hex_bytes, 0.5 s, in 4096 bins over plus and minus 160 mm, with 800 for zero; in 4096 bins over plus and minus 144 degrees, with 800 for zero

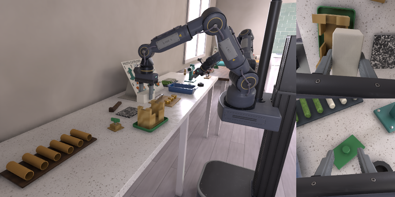R 416 344 1684, -47 72 52, 74 0 68, 46. L -7 287 917, 0 100 0, -82 0 57, 46. Base. Camera 432, 0 31 95, 100 -1 0

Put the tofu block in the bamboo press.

7FE7F97F88008008009547FE693A5C8008008009B3800800800
